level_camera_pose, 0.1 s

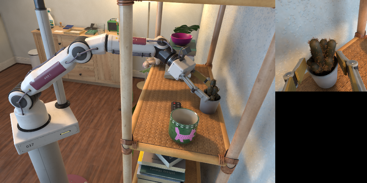R 286 397 632, 65 41 -64, -70 0 -72, 72. Camera 1596, 1 53 85, 100 -2 0
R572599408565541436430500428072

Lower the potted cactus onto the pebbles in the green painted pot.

R572598408566541436430500428068
